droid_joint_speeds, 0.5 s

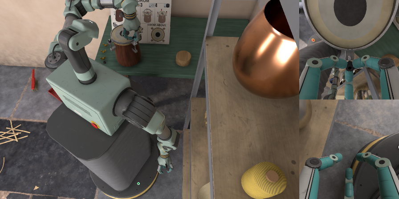R joints 17 19 -108 37 -134 46 116, 88 -314 333, -34 -25 -91, -28 95 -15, 36, tips 0 -26 146, 22 13 147, -22 13 147. L joints 98 35 -85 105 -122 119 41, 476 154 1009, 0 -1 -100, 98 20 0, 12, tips 0 16 132, 12 -6 132, -12 -7 132. Torso joints 339. Base. Camera -224 -478 1839, 42 33 -85, 56 -83 -4

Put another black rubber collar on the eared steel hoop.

[0.00, 0.00, 0.00, 0.00, 0.00, 0.00, 0.00, 0.75, 0.000, 0.000, 0.000, 0.000, 0.000, 0.000, 0.000, 0.000, 0.000, -0.05, 0.00, -0.02, 0.03, -0.04, -0.04, 0.05, 1.00, 0.000, 0.000, 0.000, 0.000, 0.000, 0.000, 0.000, 0.000, 0.000, 0.000, 0.000, 0.000, 0.000]
